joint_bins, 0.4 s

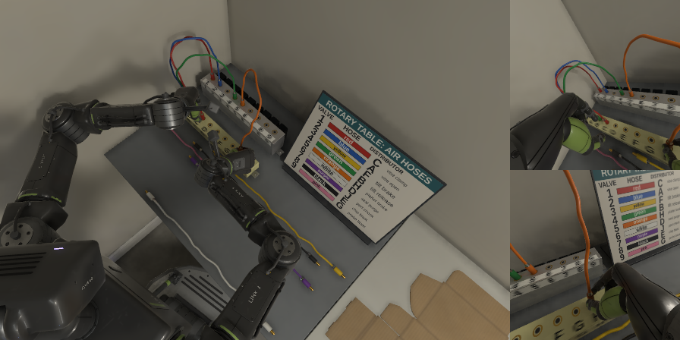R joints 71 3 -91 80 20 -83 150, 593 81 77, 49 46 -74, 64 -77 -6, 2, tips 16 35 124, 17 58 126, 7 46 62, -11 43 55, -22 42 50. L joints 82 40 -69 106 42 -103 91, 562 209 226, 17 -5 -98, -79 -60 -11, 13, tips 15 -27 124, 15 -67 125, 6 -43 74, -10 -40 66, -22 -39 59. Torso joints 455. Base. Camera 191 -238 1034, 35 23 -91, 57 -82 1

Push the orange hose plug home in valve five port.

125 127 127 124 126 131 128 0 128 128 128 128 128 128 128 128 128 128 128 128 128 128 128 128 128 128 128 128 128 128 36 128 128 128 128 128 128 128 128 128 128 128 128 128 128 128 128 128 128 128
